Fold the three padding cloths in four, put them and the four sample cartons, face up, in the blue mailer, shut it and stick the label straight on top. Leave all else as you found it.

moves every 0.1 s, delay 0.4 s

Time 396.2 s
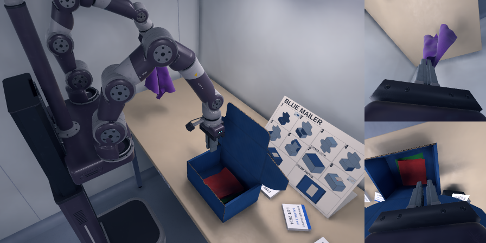C540 R522691434504600494446507584013e479578426 L465641541525593527404521516002e392563497

hold
hold
hold
hold
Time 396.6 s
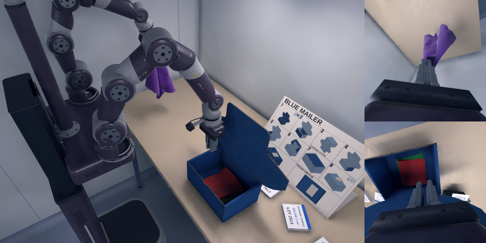C540 R522691434504600494446507584013e479578426 L465641541525593527404521516002e392563497

hold
hold
hold
hold
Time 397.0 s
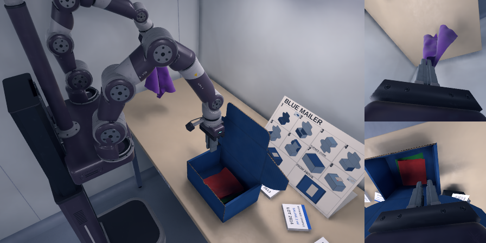C540 R522691434504600494446507584013e479578426 L465641541525593527404521516002e392563497

hold
hold
hold
R496497502501500499517 L498499500501504500500
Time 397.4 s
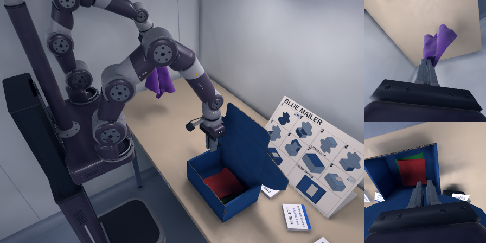C540 R522691434504600494446507584013e479578426 L465641541525593527404521516002e392563497

R494495505502501498500 L498499499501508501500
R492493508502501498500 L497499499501512502500
R490491511503501498500e494497501 L496500499502515503500e500495501
R489491512504502498500e487493501 L496500499502516503500e500495501
R489492512503502498500 L497500498502517503500
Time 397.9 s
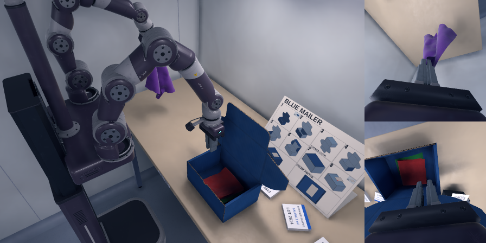C540 R522690435504600494446507584013e479578426 L465641541526593527404521518002e392563497

R488493511503502498500 L497500498502517503500
R488493512504501498500 L496499498502516503500
R489495512504501498500 L496500498501516503500
R489496512504502497500 L496500498502516504500
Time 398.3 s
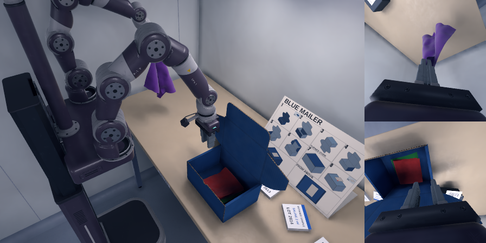C540 R518687440508600498448505585030e474575427 L464641540527593524409517538002e392562497

R489497512504501496500 L497500498502517504500
R489498513505499494500 L497500498502517504500
R489499514507497492500 L497500499503516503500
R488500514507495491500 L496501499504516503500
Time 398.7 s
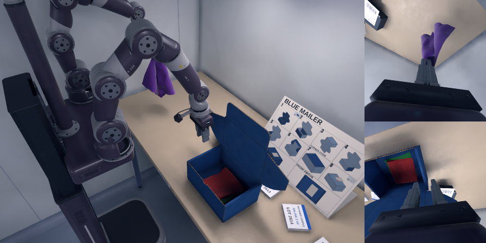C540 R514685445511599503450503587030e468572427 L463642540528594520421511561002e391562497

R488500514507495490500 L496501498504516504500
R488499514508496489500e478506494 L497500498504516504500e501501500
R488500514507496489500e469515487 L497500498503516504500e500500500
R488500515507495490500e472515488 L496500498503516504500e500499500
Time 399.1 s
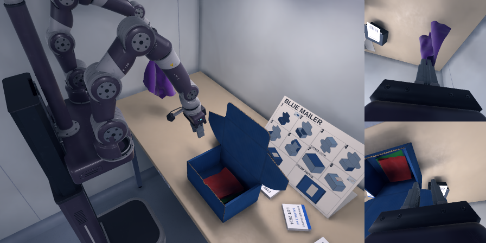C540 R509684451521597511450501586030e463571428 L462642539528595516439504579002e391562497

R487500516508495490500e485507495 L496500498504516503500
R488500517508495490500e494503503 L497501499504516503500
R489500516507495490500e499502506 L498501499504516504500
R490501515507495491500e502503509 L497501499503516504500
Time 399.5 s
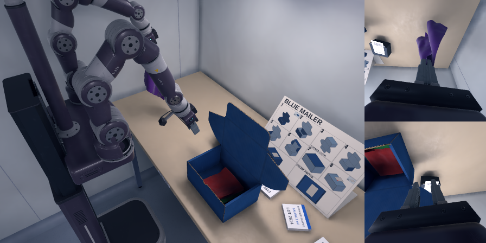C540 R505685458535591522444502583030e454573426 L461643539526595515460496592002e391562497

R490502515507495493500e506504513 L497501498503516504500e500500500
R490502514506495494500e507505514 L497501498503516503500
R490502514506494494500e507506515 L497501498503516503500
R490503514506494495500e510508518 L496500498503516503500e501499500
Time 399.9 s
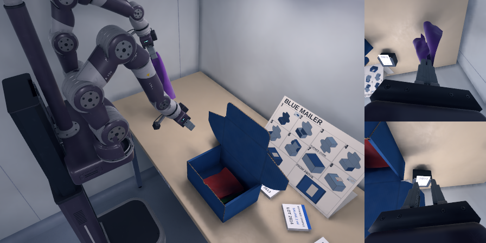C540 R500685464547581534438503579030e450576426 L459643538524596515485488598002e391561497

R490504514506495495500e510510520 L496500498503516503500e498502499
R491504513506495495500e506512517 L497501498503516503500e499503500
R491503513506495495500 L497501498503517504500
R491503512506495494500 L496500497503517504500
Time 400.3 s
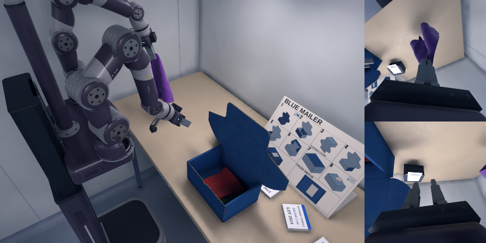C540 R496686471552573545433503574030e453578432 L458644538523596514510484598002e391561497

R492504511505494494500 L496500498502516503500
R492503511505494495500 L496501498502516503500
R492503511506492496500 L497501498503516503500
R492503511506490497500 L497501498503516503500
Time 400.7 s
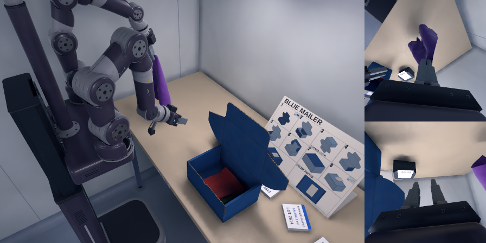C540 R493688477554565553428502569030e456583439 L457645537522597513532480593002e391561497

R493503510505489498500 L497501498503517503500
R493503509505488498500 L497500498503517503500
R493503510505488498500 L497500498502516502500
R494503510505488498500 L497501498502516502500
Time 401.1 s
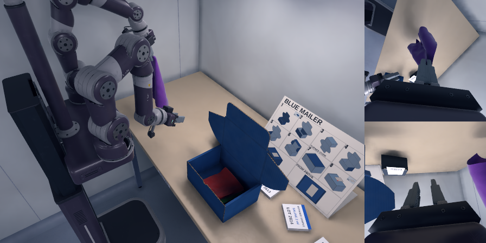C540 R489690483553555564421504562030e457589444 L455645536520597512558479579002e391561497

R494503509505488498500 L496501498503517503500
R494503509505488498500 L497500498503517503500
R494503508504488498500 L497500497502516503500
R495502508504488498500 L497500498502516502500
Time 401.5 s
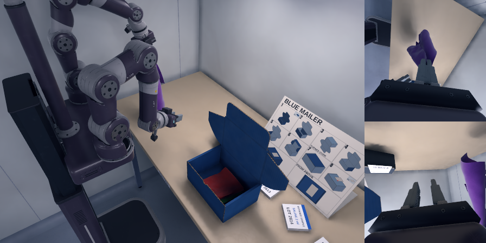C540 R486691488543548577412503548030e462595444 L454646536518598511577479560002e390561497

R495502507505488499500 L497500498502516502500
R494502506505489500500 L497500498503516502500
R495502506504489500500 L497501498503517502500
R495502506503489501500 L496501498502517502500
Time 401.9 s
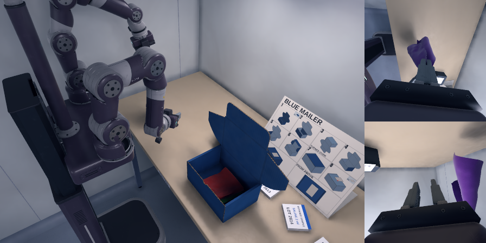C540 R484693492530541586405503531030e468601444 L453646535517598511590480538002e390561497

R495502506503489501500 L496500499502517502500
R495502506504490501500 L497500499502516502500
R495502505504490501500 L497501498502516502500
R496502504504489501500 L497501498503517502500
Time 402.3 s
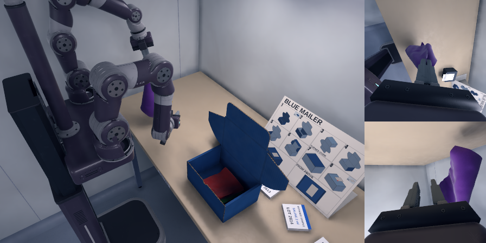C540 R482694496515535593401503514030e474606442 L452647535517598511598482513002e389561496

R496502504503489501500 L497500498503517502500
R496502504503490501500 L497500498502516502500
R496501503503492501500 L497500499502513502500
R497500502502494500500 L498500499501509501500
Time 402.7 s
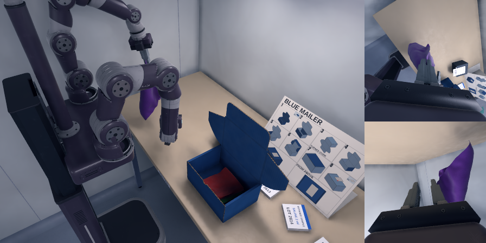C540 R480696499499530595400501499030e479610442 L451648534516598510598485487002e389561496

hold
L499499499500501500500
hold
hold
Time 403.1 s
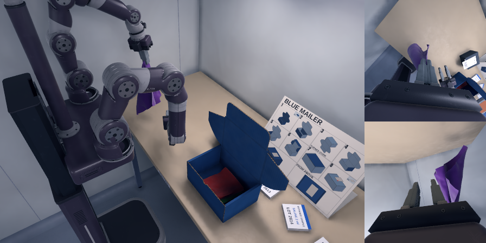C540 R479697501484525596401500484030e483614442 L450648534515598510593489464002e389561496

hold
hold
hold
hold
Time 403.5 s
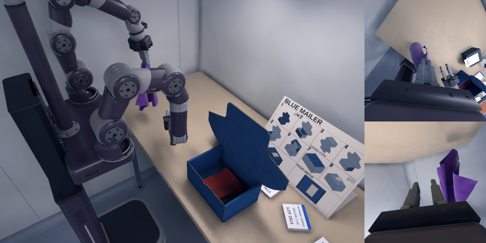C540 R479697501482524595402501481030e483615442 L450648534515598509591490460002e389561496

hold
hold
hold
hold
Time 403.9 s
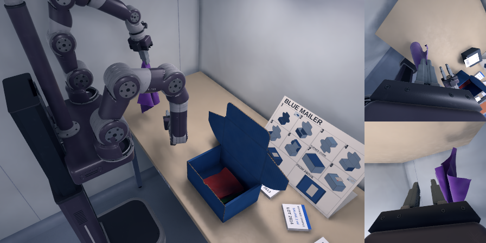C540 R479697501482525595402501481030e483615442 L450648534515598509591490460002e389561496

hold
hold
hold
hold
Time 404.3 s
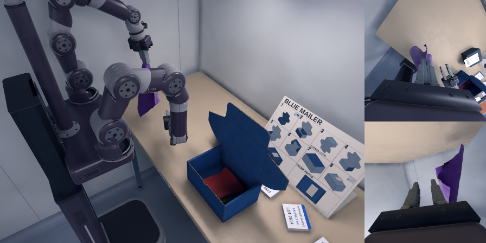C540 R479697501482525595402501481030e483615442 L450648534515598509591490460002e389561496

hold
hold
hold
hold
